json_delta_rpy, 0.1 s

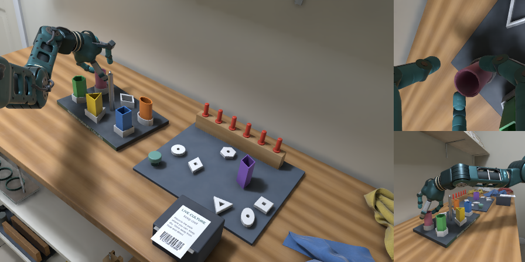R 660 365 102, 54 0 -84, -84 3 -54, 57, tips 0 -36 152, 32 19 153, -32 19 153. Base. Camera -79 -485 711, 68 41 -61, 58 -81 10

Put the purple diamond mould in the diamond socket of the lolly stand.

{"arm": {"position": {"x": 0.1, "y": -0.5, "z": 6.6}}}
